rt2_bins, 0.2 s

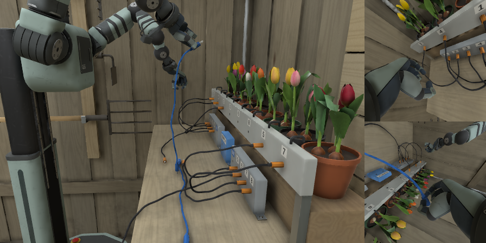R 515 -199 1213, 77 1 -63, 0 100 1, 1, tips 14 31 89, 15 51 91, 5 39 52, -8 37 47. L 484 261 1031, 0 0 -100, -77 -64 0, 12, tips 14 -22 90, 14 -57 91, 6 -37 63, -8 -34 55. Base. Camera 429 -961 1198, 5 96 -26, 100 -6 -1

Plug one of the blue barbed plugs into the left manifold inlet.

0 122 135 112 129 135 128 255 128 128 128 128 128 128 128 128 128 128 128 128 128 127 128 128 128 128 216 128 128 128 128 128 128 128 128 128 128 128 128 128 128 128
